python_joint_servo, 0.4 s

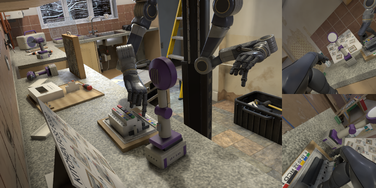R joints 21 34 -51 89 33 -70 -29, 531 -28 1005, 20 -11 -97, 50 87 1, 59, tips 16 -3 125, 16 97 126, 6 45 62, -10 43 56, -22 42 50. L joints 77 -17 3 124 80 -99 -74, 317 310 1090, 62 -17 -77, -74 21 -64, 96, tips 15 12 123, 21 -106 124, 4 -106 125, -13 -107 122, -28 -104 102. Torso joints 729. Base. Camera 1220 451 1402, -78 -51 -37, -51 85 -10
right.servo_j([0.359, 0.595, -0.897, 1.547, 0.578, -1.223, -0.513])
right.gripper.move(0.059)
right.move_thumb(0.016, -0.003, 0.125)
right.move_index(0.016, 0.097, 0.126)
right.move_middle(0.006, 0.045, 0.062)
right.move_ring(-0.010, 0.043, 0.056)
right.move_little(-0.022, 0.042, 0.050)
left.servo_j([1.352, -0.292, 0.052, 2.165, 1.399, -1.727, -1.297])
left.gripper.move(0.096)
left.move_thumb(0.015, 0.012, 0.123)
left.move_index(0.021, -0.106, 0.124)
left.move_middle(0.004, -0.106, 0.125)
left.move_ring(-0.013, -0.107, 0.122)
left.move_little(-0.028, -0.104, 0.102)
torso.move(0.729)
base.move(0.000, 0.000, 0.000)

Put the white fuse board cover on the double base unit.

right.servo_j([0.333, 0.688, -0.852, 1.600, 0.624, -1.341, -0.459])
right.gripper.move(0.068)
right.move_thumb(0.015, -0.011, 0.124)
right.move_index(0.015, 0.103, 0.125)
right.move_middle(0.006, 0.044, 0.071)
right.move_ring(-0.010, 0.041, 0.064)
right.move_little(-0.022, 0.041, 0.056)
